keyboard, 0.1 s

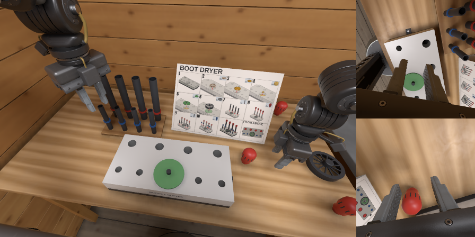R 332 463 260, 0 100 -1, -28 -1 -96, 50. L -216 271 315, 0 100 0, 59 0 81, 28. Base. Camera 578, 0 73 69, 100 0 0

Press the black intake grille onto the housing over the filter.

R> d24 f1 w3
